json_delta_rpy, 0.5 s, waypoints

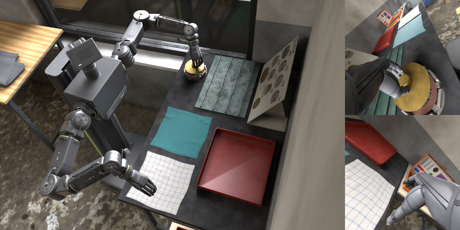R 460 -332 173, 0 0 -100, 100 0 0, 81, tips 13 -10 103, 18 89 104, 3 90 105, -11 90 102, -24 88 86. L 347 466 73, 0 0 -100, -57 82 0, 24, tips 12 -22 104, 18 -60 106, 3 -57 105, -10 -52 102, -23 -54 92. Base. Camera 949 -679 1422, -35 47 -81, 90 42 -14

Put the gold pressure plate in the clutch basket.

{"right": {"position": {"x": -0.2, "y": -0.2, "z": 0.1}}, "left": {"position": {"x": -2.2, "y": 4.3, "z": -9.3}, "rotation": {"roll": 0.1, "pitch": 0.1, "yaw": 0.0}, "grip": 0.11, "thumb": {"thumb_x": 3.1, "thumb_y": -26.8, "thumb_z": -10.7}, "index": {"index_x": -0.9, "index_y": 19.7, "index_z": -6.2}, "middle": {"middle_x": 0.6, "middle_y": 6.6, "middle_z": -2.2}, "ring": {"ring_x": 0.0, "ring_y": 0.1, "ring_z": 0.0}, "little": {"little_x": 0.1, "little_y": 0.1, "little_z": 0.0}}}
